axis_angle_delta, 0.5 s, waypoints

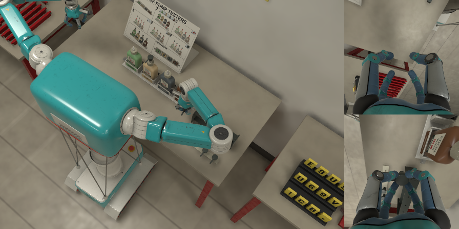R 307 -331 166, 1 0 -100, 77 -64 0, 24, tips 0 -19 123, 19 0 122, 0 19 123, -17 0 123. L 351 362 278, -1 1 -100, -49 -87 0, 50, tips 0 31 123, 31 0 123, 0 -32 123, -32 0 123. Base. Camera -433 -655 1796, 37 20 -91, 55 -83 4

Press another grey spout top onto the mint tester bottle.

right position: 5.9 17.5 6.0; rotation: 0.10 0.07 -0.99 4.4; gripper: 0.9; thumb: 0.0 0.7 -0.4; index: -1.1 0.0 -0.5; middle: 0.0 -1.2 -0.5; ring: 1.3 0.0 -0.6
left position: 0.1 0.0 0.0; rotation: -0.27 0.96 -0.04 0.1; thumb: 0.0 0.0 0.0; index: 0.0 0.0 0.0; middle: 0.0 0.1 0.0; ring: -0.1 0.0 0.0
base: 0.0 0.0 0.0
